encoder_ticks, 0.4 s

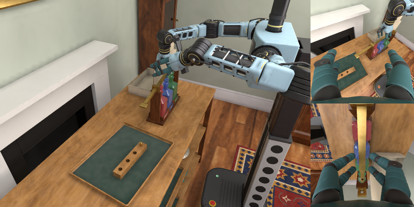R joints 84 7 -84 60 -102 94 -124, 582 -33 283, 0 -8 -100, 100 -6 0, 30, tips 19 -23 131, 19 23 131, -19 23 131, -19 -23 131. L joints 53 116 -41 128 136 -42 59, 467 302 503, 61 -52 -59, -64 -77 2, 112, tips 19 66 131, 19 -66 131, -19 -66 131, -19 66 131. Torso joints 848. Base. Camera 232 1149 937, 26 -77 -58, -94 -33 2
3000,2131,1096,2736,889,3121,635,30,19,-23,131,19,23,131,-19,23,131,-19,-23,131,2653,3364,1587,3503,3599,1569,2718,112,19,66,131,19,-66,131,-19,-66,131,-19,66,131,848,0,0,2048

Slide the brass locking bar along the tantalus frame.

2992,2129,1091,2730,885,3112,634,30,19,-23,131,19,24,131,-19,23,131,-19,-23,131,2653,3362,1587,3503,3600,1567,2717,112,19,66,131,19,-66,131,-19,-66,131,-19,66,131,848,0,0,2048
